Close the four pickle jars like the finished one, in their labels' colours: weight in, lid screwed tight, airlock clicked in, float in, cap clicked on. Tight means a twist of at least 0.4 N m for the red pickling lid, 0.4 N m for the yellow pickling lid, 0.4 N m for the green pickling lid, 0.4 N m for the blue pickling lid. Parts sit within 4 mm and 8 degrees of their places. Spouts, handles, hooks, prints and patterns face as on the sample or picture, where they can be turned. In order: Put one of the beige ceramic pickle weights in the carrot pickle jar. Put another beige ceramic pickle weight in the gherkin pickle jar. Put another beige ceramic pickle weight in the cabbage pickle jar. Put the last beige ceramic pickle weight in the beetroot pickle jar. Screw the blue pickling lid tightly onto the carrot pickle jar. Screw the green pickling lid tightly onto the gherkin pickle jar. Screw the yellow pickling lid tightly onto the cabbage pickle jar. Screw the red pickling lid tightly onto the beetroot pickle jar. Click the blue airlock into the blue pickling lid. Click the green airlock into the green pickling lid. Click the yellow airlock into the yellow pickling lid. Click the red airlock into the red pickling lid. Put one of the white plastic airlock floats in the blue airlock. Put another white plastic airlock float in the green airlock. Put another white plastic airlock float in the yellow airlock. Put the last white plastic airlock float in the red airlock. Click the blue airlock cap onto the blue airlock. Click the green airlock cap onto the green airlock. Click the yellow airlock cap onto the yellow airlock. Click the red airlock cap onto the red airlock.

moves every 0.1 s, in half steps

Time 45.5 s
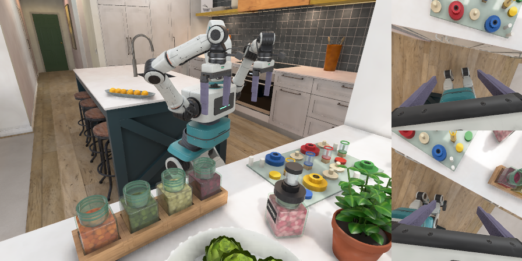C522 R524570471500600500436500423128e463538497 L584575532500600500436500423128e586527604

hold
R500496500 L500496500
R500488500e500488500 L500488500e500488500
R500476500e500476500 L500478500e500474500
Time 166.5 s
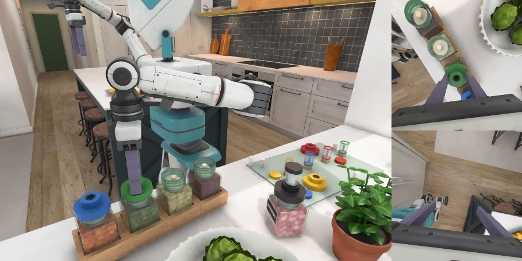C522 R366526550500600500443500582128e409494602 L468587373500600500530500405053e539538393

L500500500500396500500
L500498500500396500500
L500500500499398498500
L500500500499398498500
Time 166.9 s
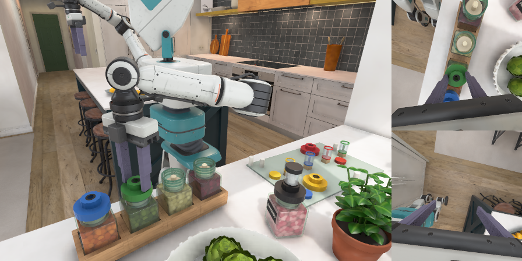C522 R366526551500600500443500582128e409494601 L468587373500600500589500454053e539537393

L500500500500396500500e502494501
L500500500500396500500
L500500500500420500500
L500500500500462500500
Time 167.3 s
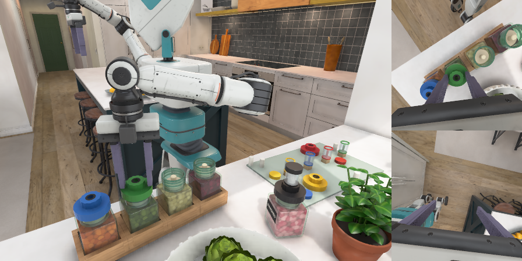C522 R366526551500600500443500582128e409494602 L468587373500600500598500518053e539536393

hold
hold
L500500500500500500481
hold
hold
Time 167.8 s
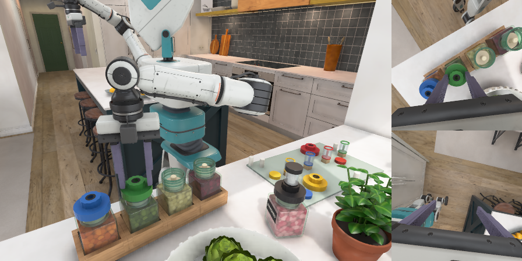C522 R366526551500600500443500582128e409494602 L468587373500600500598500519053e539537393

hold
hold
hold
L502502499500510500490
L502506499500524500500
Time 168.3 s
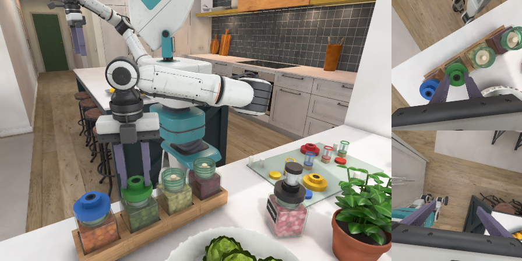C522 R366526551500600500443500582128e409494602 L468587373500600500599500516042e539537393

L502508499500548500500
L502508499500580500500
L502508499500598500500
L502508499500604500500e502498501
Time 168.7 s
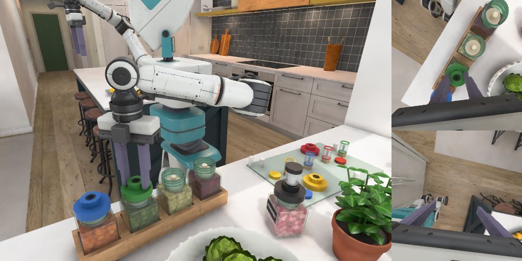C522 R366526551500600500443500582128e409494602 L468587373500600500596500473042e539537393

L502508499500606500500
L502508499500606500500
L502508499500604500500
L502508499500604500500
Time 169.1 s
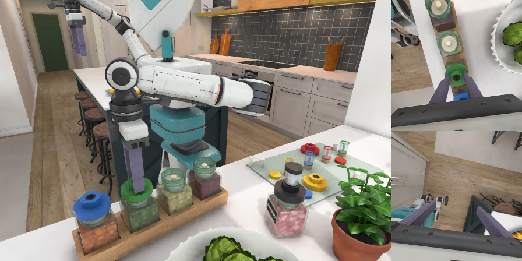C522 R366526551500600500443500582128e409494602 L468587373500600500539500408042e539537393

L502506499500606500500
L502506499501606502500e507500502
L502506499501604502500
L502506499500604500500
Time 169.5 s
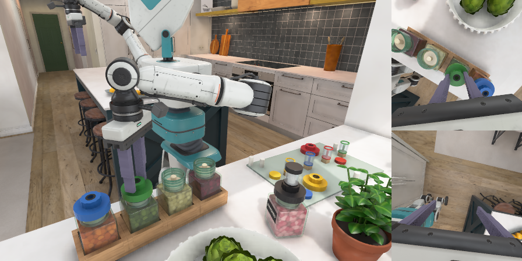C522 R366526551500600500443500582128e409494602 L468587374500600500471500404042e539537393

L502506499500606500500
L502506499500606500500
L501506498500604500500
L501506498500604500500e502498501
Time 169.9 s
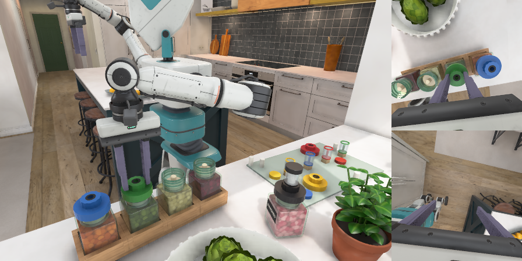C522 R366526551500600500443500582128e409494602 L468587374500600500407500462042e538538392

L501504498500604500500
L501504498500606500500
L501504498501594502500
L501504498500572500500
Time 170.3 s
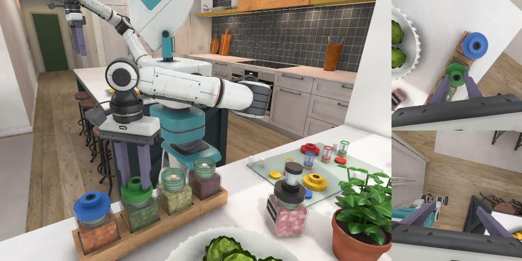C522 R366526551500600500443500582128e409494601 L468587374500600500407500536042e539539392

L501504498500552500500
L501504498500538500500
L501504498500526500500
L501504498500514500500
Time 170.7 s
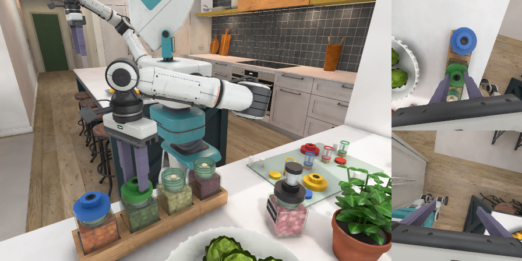C522 R366526551500600500443500582128e409494601 L468587374500600500420500561042e538539392

hold
hold
L501504498500510500500
L501504498500514500500
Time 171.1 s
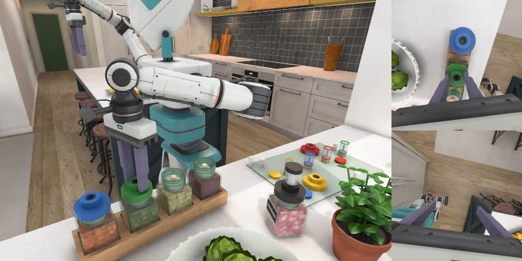C522 R366526551500600500443500582128e409494601 L468587374500600500422500563042e538539392

hold
L501504498500506500500
hold
hold
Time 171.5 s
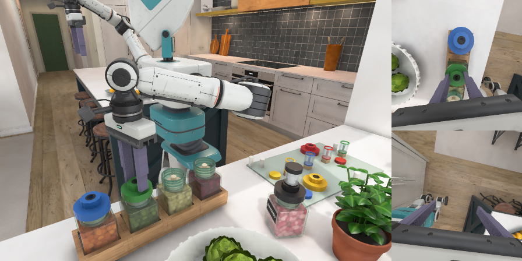C522 R366526551500600500443500582128e409494601 L468587374500600500424500565042e538539392

L501504498500510500500
L501504498500514500500
L502504499500512500500
L502504499500510500500
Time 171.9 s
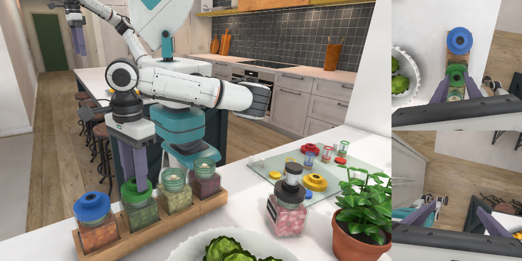C522 R366526551500600500443500582128e409494601 L468587374500600500426500568042e538539392

hold
hold
L500500500500500500500
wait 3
L502500499500500500512
hold
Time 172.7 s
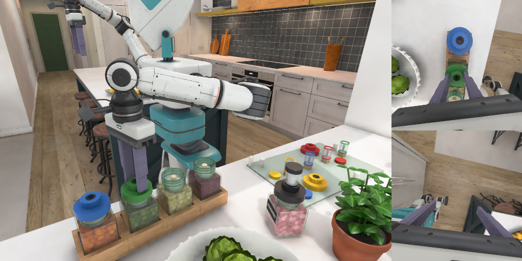C522 R366526551500600500443500582128e409494601 L468587374500600500426500568042e538539392

hold
hold
hold
hold
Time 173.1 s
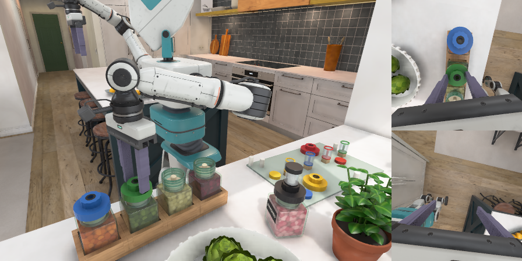C522 R366526550500600500443500582128e409494601 L468587374500600500426500568054e539539392

L498488501500504500500
L500460500500508500500
L502436499
L500428500
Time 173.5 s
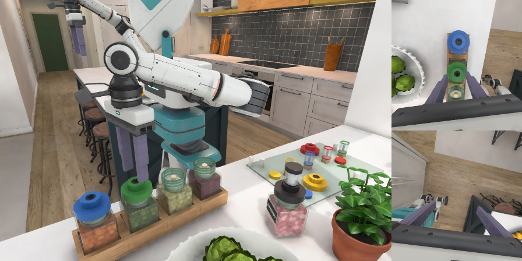C522 R366526550500600500443500582128e409494601 L468579373500600500429500570054e537537392

L500438500
L500468500
L500492500
hold
hold
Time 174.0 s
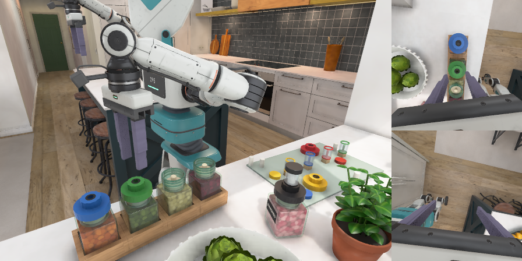C522 R366526550500600500443500582128e409494601 L468571373500600500429500570054e535534392

B500500502
B500500508
B500500517
B500500528
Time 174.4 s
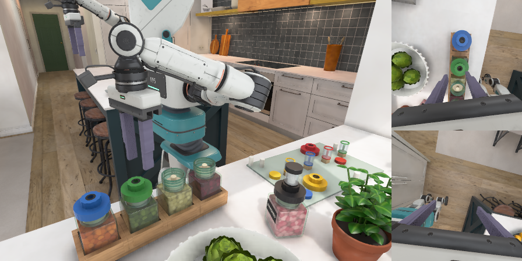C522 R365526546500600500440500580128e407494599 L474571373500600500426500568054e538534393

R499500498 L502502499 B500500538
B500500547
R501500498 L502500499 B500500555
B500500563
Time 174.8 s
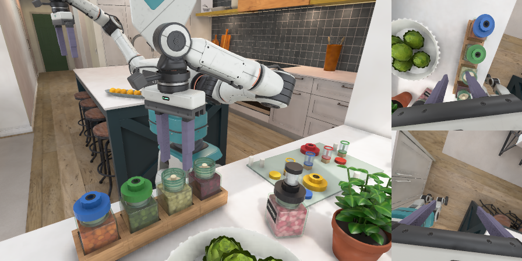C522 R363526526500600500429500570128e397494587 L497571372500600500417500555054e556534401

L502500499 B500500568
B500500572
R499500498 L502500501 B500500576
B500500578
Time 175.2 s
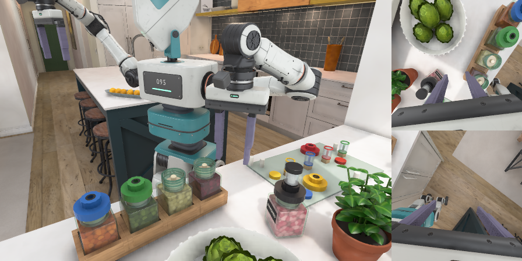C522 R365526497500600500414500552128e385493564 L531571378500600500406500535054e581534419

B500500578
B500500577
B500500575
B500500570
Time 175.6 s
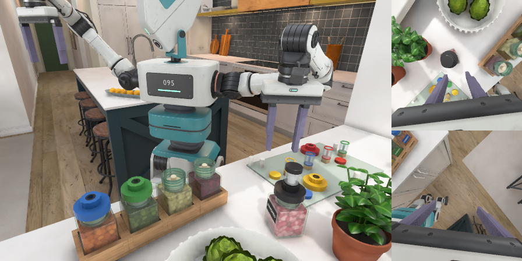C522 R375526468500600500405500530128e378493538 L564571391500600500401500512054e603534444

B500500565
B500500559
R499500502 B500500552
L498500499 B500500543
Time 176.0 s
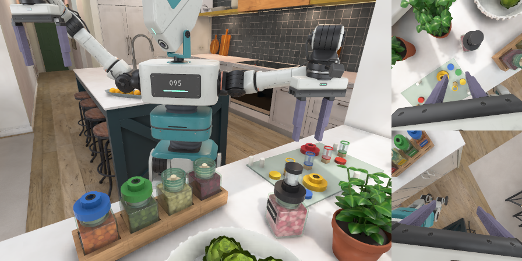C522 R386526449500600500401500513128e377493517 L586571406500600500400500495054e616534466

B500500533
B500500523
R498500501 B500500514
R499500502 L498500499
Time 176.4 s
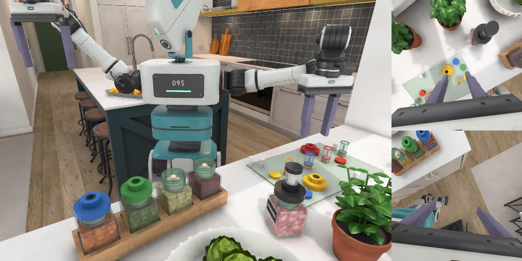C522 R391526443500600500400500507128e377494508 L593571412500600500401500488054e619534475

hold
hold
hold
hold
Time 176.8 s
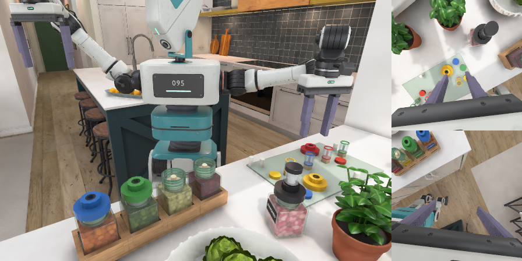C522 R390526443500600500400500507128e377494508 L592571412500600500401500489054e619534475

L507500504500476500504
L513500509500452500500
L518506512500438500500
L520512513500428500500
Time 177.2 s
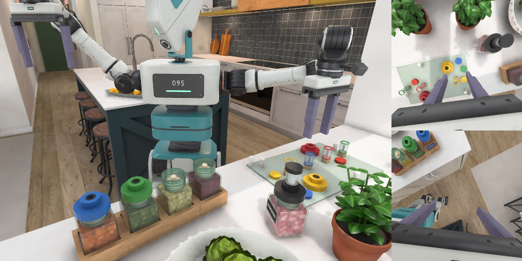C522 R390526443500600500400500507128e377494508 L595572414500600500409500459058e620535477

L519520516500418500500
L517528516500412500500
L516534514500406500500
L514536513502402499500
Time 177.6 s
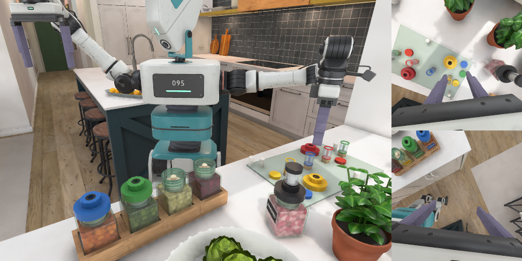C522 R390526443500600500400500507128e377494508 L599579417500600500462500407058e623540482

L513534511500398500500
L511536512500394500500e509514525
L511536512501394502500e506508523
L511536512500394500500
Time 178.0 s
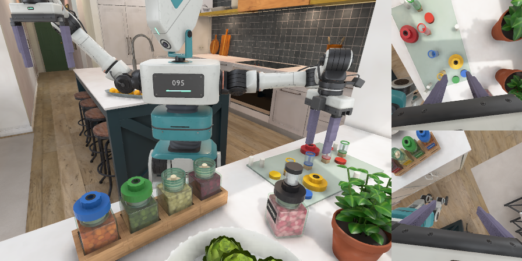C522 R390526443500600500400500507128e377494508 L602587420500600500541500409058e625543486

L511536512500396500500
L511536512500400500500
L511534512500404500500
L511532512500410500500
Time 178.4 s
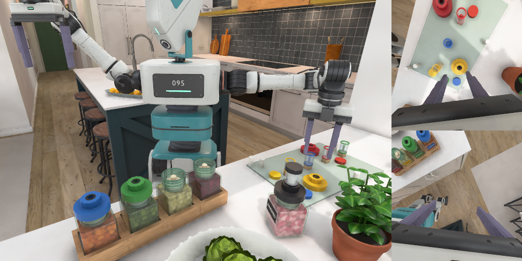C522 R390526443500600500400500507128e377494508 L604594422500600500592500461058e626547491

L511530510500418500500
L508526508500426500500
L508522508500436500500
L506520507500450500500
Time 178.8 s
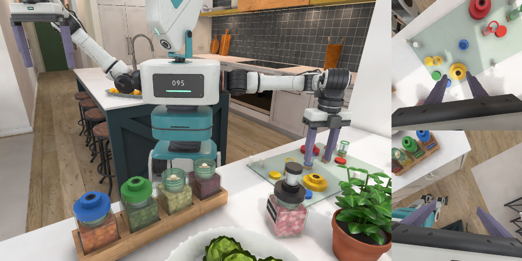C522 R390526443500600500400500507128e377494508 L606600424500600500599500514058e626549494

L503516505500472500500
L503510503
L502506501
hold
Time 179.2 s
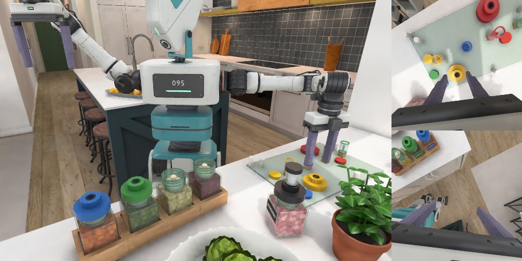C522 R390526443500600500400500507128e377494508 L607602425500600500598500521058e627550496

hold
hold
L503526489
L505554478
L504564484
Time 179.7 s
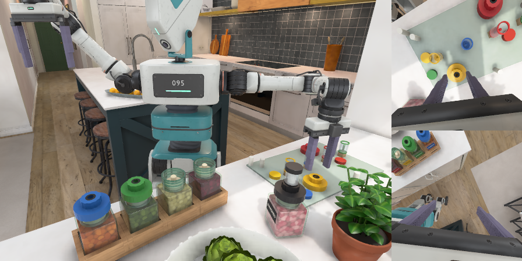C522 R390526443500600500400500507128e377494508 L607606423500600500598500521058e626550494

L500556494
L500538500
L500522500
L500510500
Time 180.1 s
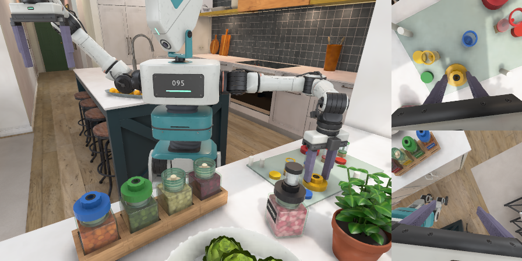C522 R390526443500600500400500507128e377494508 L607617422500600500598500521058e626551494

hold
hold
L500500500500500500478
hold
hold
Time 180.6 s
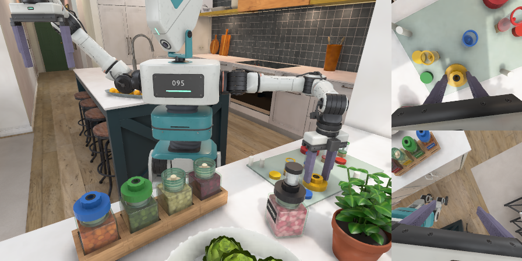C522 R390526443500600500400500507128e377494508 L607618422500600500598500521052e626551494

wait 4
L500498500500500500490
hold
L500500500
hold
L500496500
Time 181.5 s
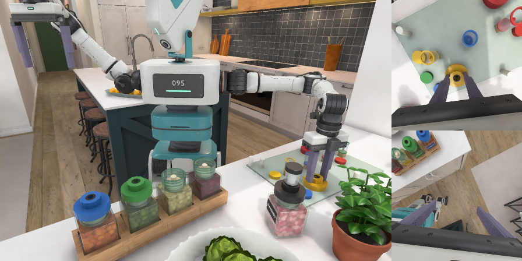C522 R390526443500600500400500507128e377494508 L607618422500600500598500521042e626551494

L500470500
L498440501
L496416499
L487406497
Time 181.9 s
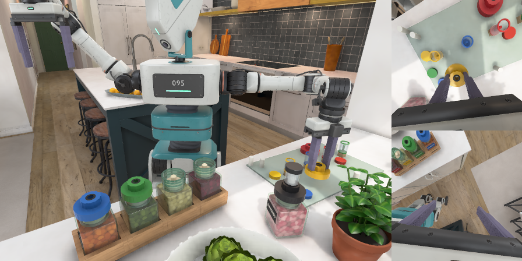C522 R390526443500600500400500507128e377494508 L607606422500600500598500521042e626550494

L454426491
L420454486502498499500e488468456
L402470482500494500500e485460450
L398474481500490500500
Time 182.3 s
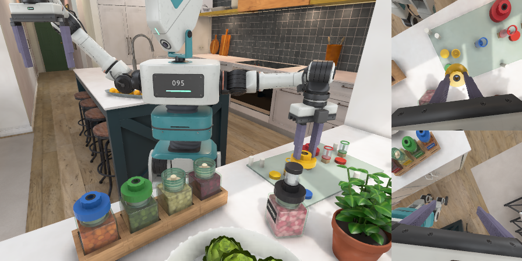C522 R390526443500600500400500507128e377494508 L592593419501600500597500523042e624543485

L398476483501488502500
L398478481501488502500
L398478481501486502500
L398476481501484502500
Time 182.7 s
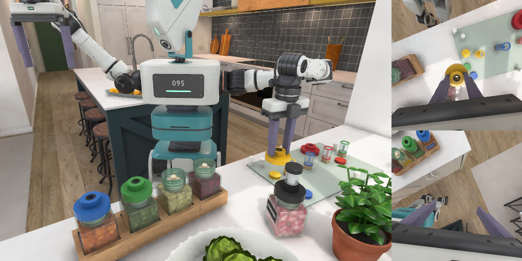C522 R390526443500600500400500507128e377494508 L567588415501600501594499534042e617534471

L398474481499482502500e453456440
L398476483498482501500e448454443
L398476483500482500500e439458442
L398476481501482502500e433462443
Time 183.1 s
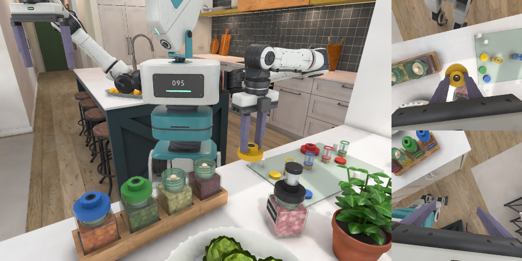C522 R390526443500600500400500507128e377494508 L544582411501600500588499547042e605525457

L397476479499480502500
L400476481498480501500
L400476483500482500500
L398476481501482502500
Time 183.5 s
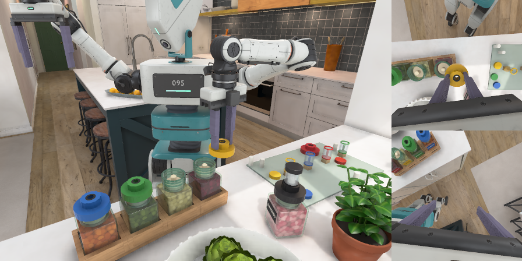C522 R390526443500600500400500507128e377494508 L521577407501600501580499559042e588517446

L398476481499482502500
L398476483498482501500
L398476483498484501500
L400476481498484501500
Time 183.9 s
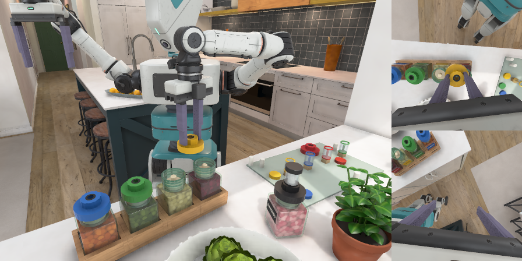C522 R390526443500600500400500507128e377494508 L501572404501600500573499568042e567513440

L400476481501486502500
L404476482501488502500
L417480485498488501500
L437484490498490501500
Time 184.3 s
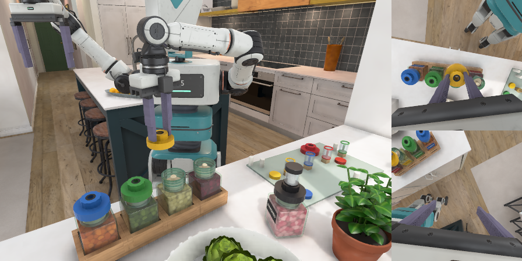C522 R390526443500600500400500507128e377494508 L479567400501600501565499576042e544512438

L465492495
hold
L501500498
hold
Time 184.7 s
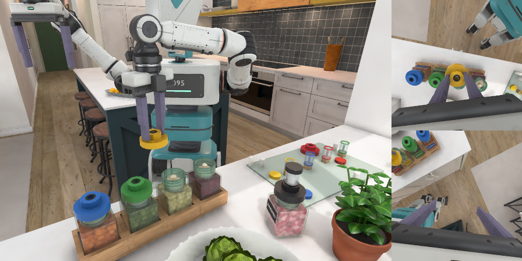C522 R391526443500600500400500507128e377494508 L476566400500600500564500577042e539512439

L503500497
L517512487498498501500
L533524475497498503500
L549534464e546510492
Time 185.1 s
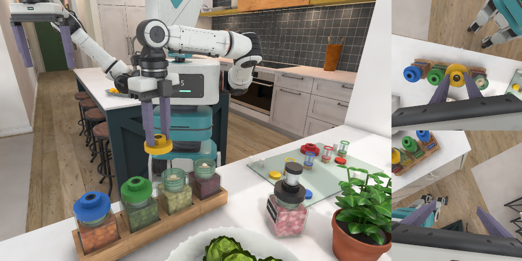C522 R390526443500600500400500507128e377494508 L481570396499600499563502577042e543513437

L558542460499500502500
L549550466496500501500
L535552474496500501500
L517542485
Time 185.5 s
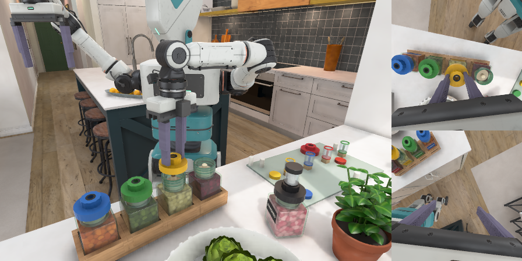C522 R391526443500600500400500507128e377494508 L490581389497600497563504577042e553517435

L505530495499500502500
L500518500
L500508500498500501500
L498502499
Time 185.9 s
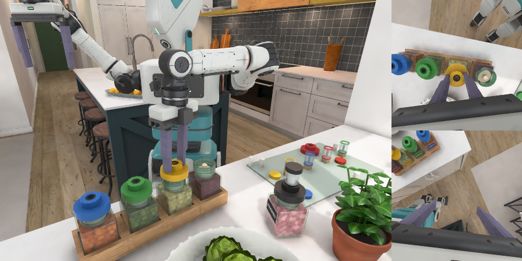C522 R391526443500600500400500507128e377494508 L490584389496600496563506577042e555519434

L495502497
L497502497502500499500
L499504498503500497500
L499504498505500495500
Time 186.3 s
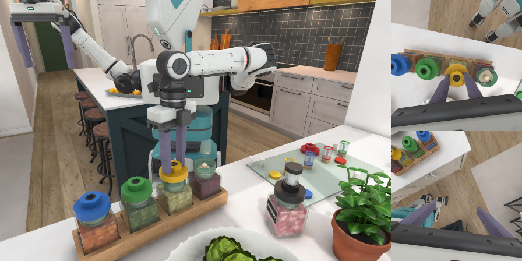C522 R390526443500600500400500507128e377494508 L490585388497600497563504577042e553520434

L500504500505500495500
L500502500503500497500
hold
hold
hold
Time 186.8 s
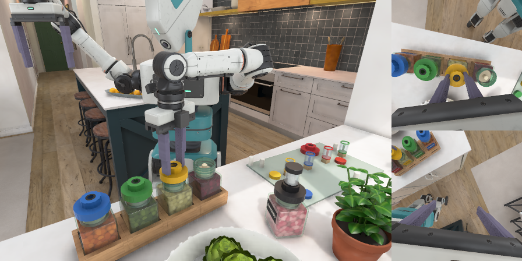C522 R390526443500600500400500507128e377494508 L490585388500600500563500577042e550521434

L500506500
L500510500500508500500
L500508500500544500500
L500504500500582500500
